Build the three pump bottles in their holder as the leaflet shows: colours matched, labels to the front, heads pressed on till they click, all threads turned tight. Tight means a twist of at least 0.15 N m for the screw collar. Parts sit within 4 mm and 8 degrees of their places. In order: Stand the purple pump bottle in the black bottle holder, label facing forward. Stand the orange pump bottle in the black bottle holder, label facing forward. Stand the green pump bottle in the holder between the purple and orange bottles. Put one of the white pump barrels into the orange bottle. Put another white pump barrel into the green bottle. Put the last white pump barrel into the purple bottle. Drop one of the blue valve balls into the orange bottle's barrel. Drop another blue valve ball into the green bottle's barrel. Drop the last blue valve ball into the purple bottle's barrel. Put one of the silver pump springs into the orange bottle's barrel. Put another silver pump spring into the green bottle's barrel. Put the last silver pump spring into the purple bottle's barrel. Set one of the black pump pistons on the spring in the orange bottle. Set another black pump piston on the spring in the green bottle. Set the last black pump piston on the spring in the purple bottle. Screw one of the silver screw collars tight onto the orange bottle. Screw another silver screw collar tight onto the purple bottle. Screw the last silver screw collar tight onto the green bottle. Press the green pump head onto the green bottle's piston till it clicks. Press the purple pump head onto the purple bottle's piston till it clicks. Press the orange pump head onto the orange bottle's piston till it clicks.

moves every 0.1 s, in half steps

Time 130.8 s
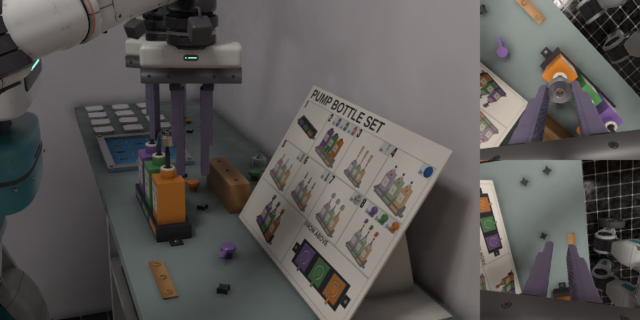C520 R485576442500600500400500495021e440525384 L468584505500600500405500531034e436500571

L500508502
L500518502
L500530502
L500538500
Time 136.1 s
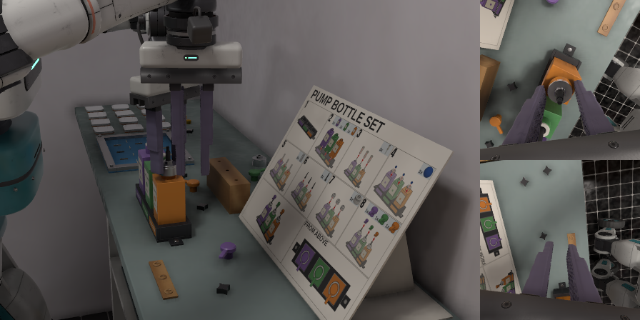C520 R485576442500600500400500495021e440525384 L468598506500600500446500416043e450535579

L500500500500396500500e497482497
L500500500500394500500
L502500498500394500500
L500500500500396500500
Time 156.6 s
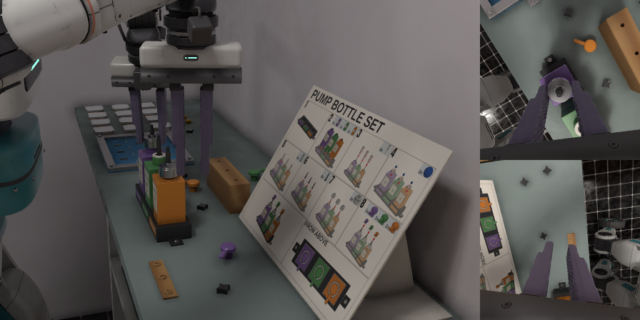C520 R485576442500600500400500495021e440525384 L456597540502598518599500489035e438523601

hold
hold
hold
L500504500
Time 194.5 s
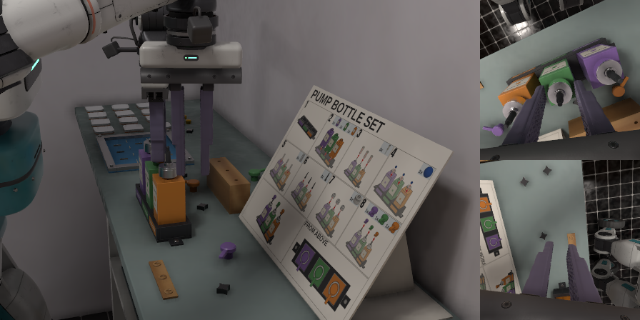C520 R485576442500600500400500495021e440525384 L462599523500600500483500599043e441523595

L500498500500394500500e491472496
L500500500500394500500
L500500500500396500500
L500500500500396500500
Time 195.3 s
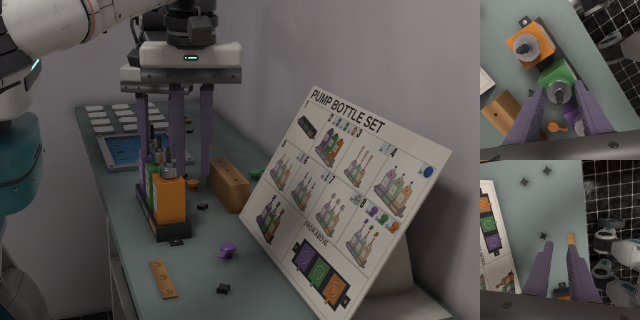C520 R485576442500600500400500495021e440525384 L462598523500600500401500512043e439514593

L500500500500500500480
hold
L500500500
hold
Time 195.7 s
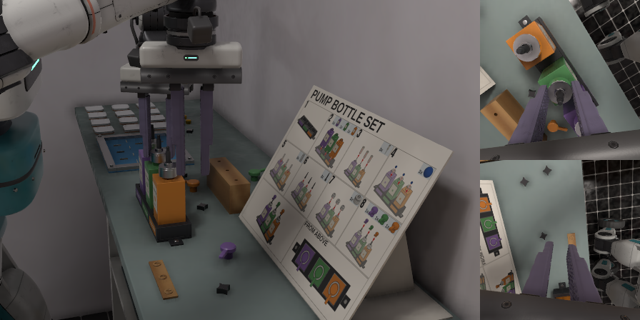C520 R485576442500600500400500495021e440525384 L462598523500600500401500512035e439514593

L500500500500508500500
L500500500500546500500
L500500500500586500500
L500500500500604500500
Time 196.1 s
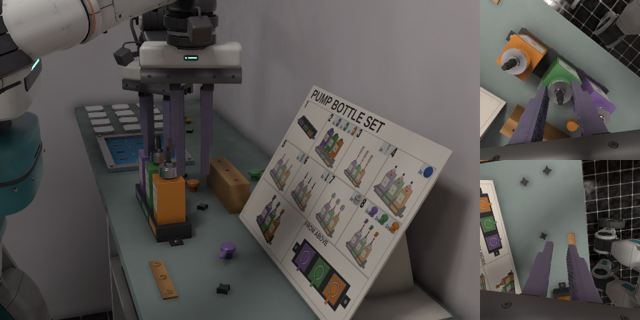C520 R485576442500600500400500495021e440525384 L462598523500600500416500554035e440517594

L500500500500608500500
L500500500500608500500
L500500500500606500500e505518505
L498500500500606500500
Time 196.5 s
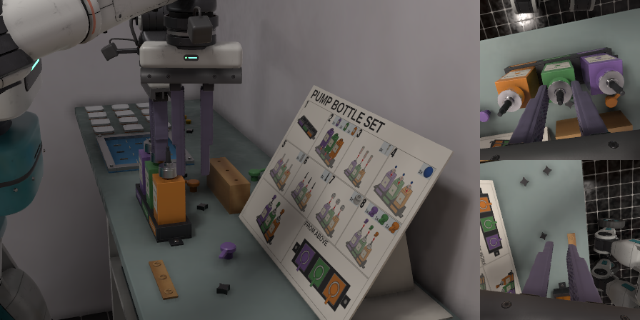C520 R485576442500600500400500495021e440525384 L462598523500600500481500598035e441522595

L498500500500608500500
L500500500500608502500
L500502500500606502500
L500502500500606500500e503514503
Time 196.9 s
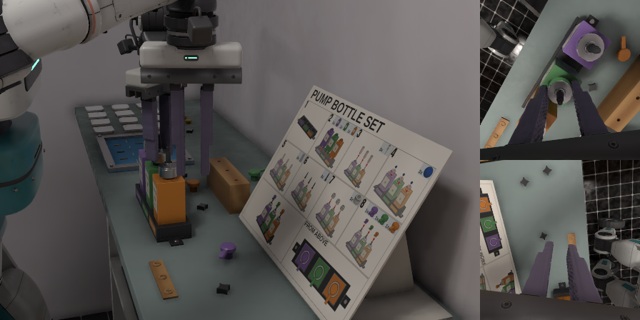C520 R485576442500600500400500495021e440525384 L462599523500600500550500587035e443527596

L498500500500608500500
L498500500500608502500
L500500500500608502500
L500500498500608500500
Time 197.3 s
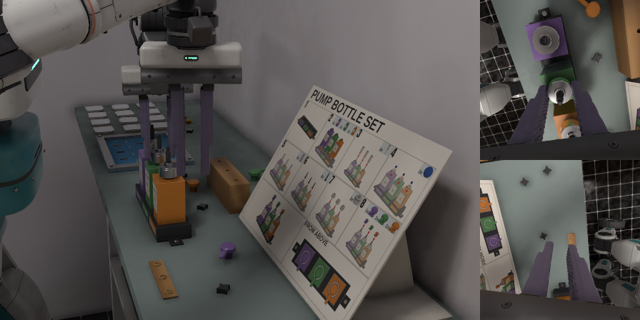C520 R485576442500600500400500495021e440525384 L462599523500600500599500512035e443530596

L498500498500608500500
L500500500500606502500
L500500500500606502500e502510500
L500500500500608502500
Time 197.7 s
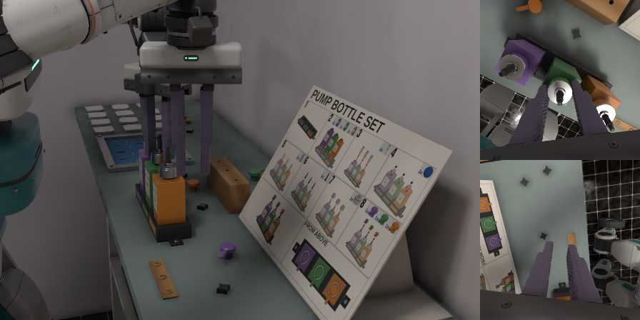C520 R485576442500600500400500495021e440525384 L462599523500600500583500445035e444533596

L498500500500608500500
L498500500500608500500
L500500500500608502500
L500500500502606502500
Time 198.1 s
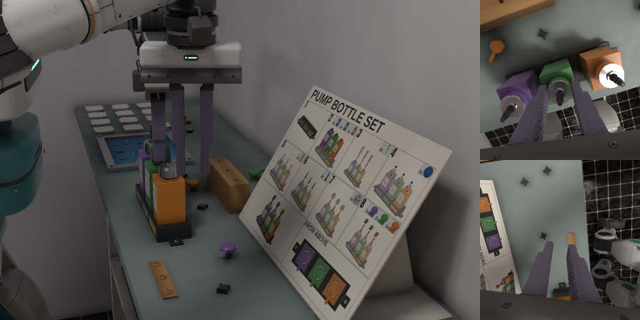C520 R485576442500600500400500495021e440525384 L462599523500600500506500400035e444537597

L500502500502606500500e502502498
L498502502500608500500
L500500502500608500500
L500500500502608500500
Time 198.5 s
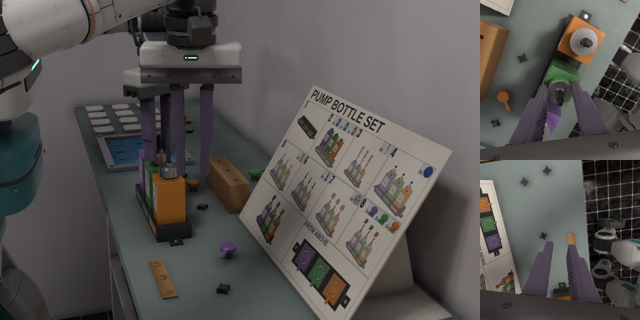C520 R485576442500600500400500495021e440525384 L462599523500600499431500427035e445539597

L500500500502600500500
L500500500502562500500
hold
hold
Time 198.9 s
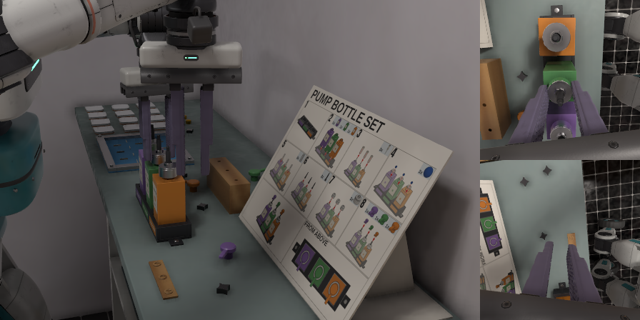C520 R485576442500600500400500495021e440525384 L462599523500600500409500458035e445540596

L500500500500500500500
hold
L500500500500500500510
L500500500500500500508
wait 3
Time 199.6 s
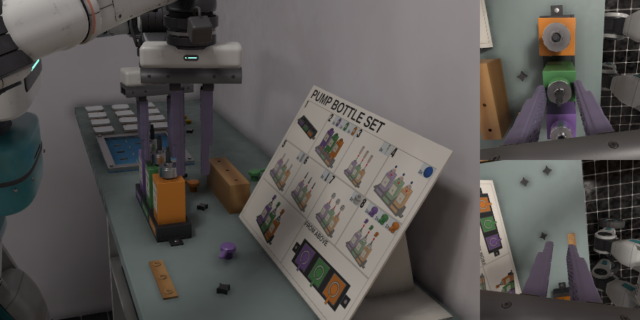C520 R485576442500600500400500495021e440525384 L462599523500600500409500458042e445540596

hold
L500500500500494500500
L500500500500458500500
L500500500500420500500
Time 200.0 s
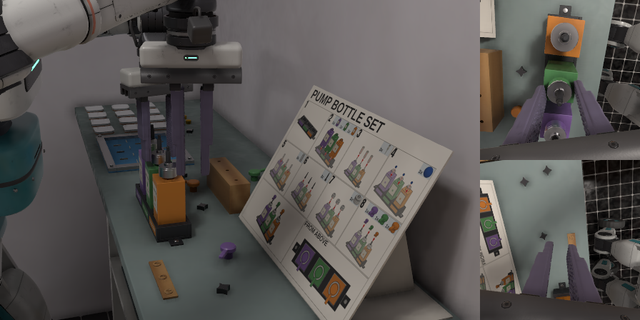C520 R485576442500600500400500495021e440525384 L462599523500600500421500439043e445540596

L500500500500404500500
L500500500500400500500
L500500500500400500500e498484500
L500500500500402500500
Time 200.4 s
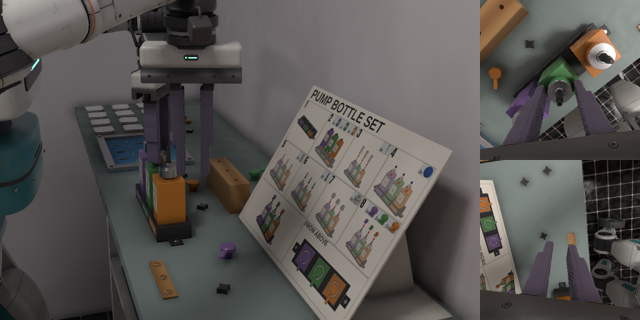C520 R485576442500600500400500495021e440525384 L462599523500600500475500403043e445538596

L500500500500402500500
L500500502500400500500
L500500500500400500500
L500500500498400500500
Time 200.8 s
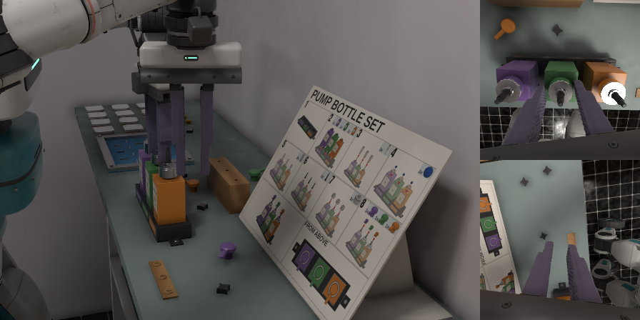C520 R485576442500600500400500495021e440525384 L462599523500600500556500417043e445536596

L500500500498400500500e496484501
L500500500500400500500
L500500500500402500500
L500498500500408500500
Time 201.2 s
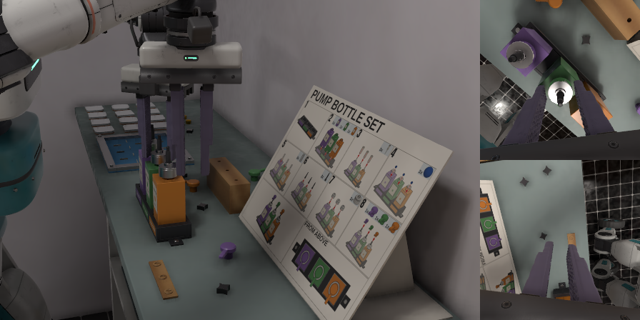C520 R485576441500600500400500495021e440525384 L462599523500600500598500478043e444533596

L498500500500442500500
hold
L500500500
L502500500500500500481
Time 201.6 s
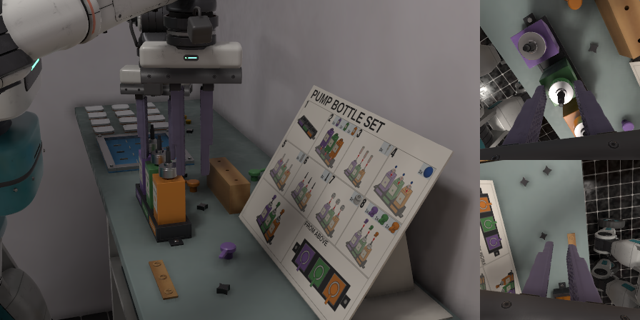C520 R485576442500600500400500495021e440525384 L462599523500600500600500495043e444532596

hold
L500500500
hold
hold
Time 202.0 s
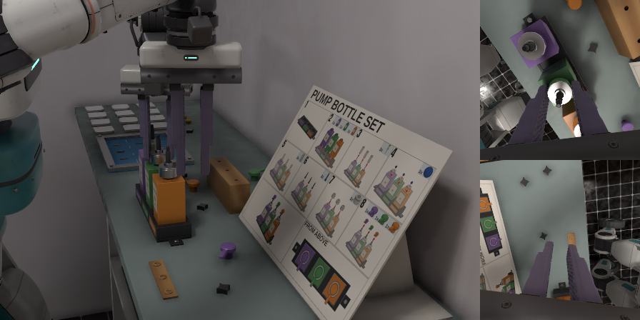C520 R485576442500600500400500495021e440525384 L462599523500600500600500495035e444532596

hold
L500500500500508500500
L500500500500544500500
L500500500500582500500
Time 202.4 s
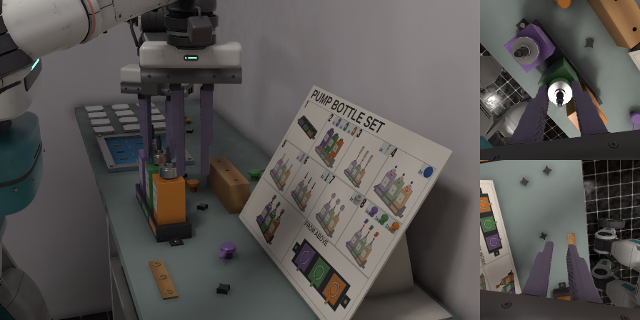C520 R485576442500600500400500495021e440525384 L462599523500600500596500472034e444532596

L500500500500598500500
L500500500500602500500e500506502
L500500500500602500500
L500500500500602500500
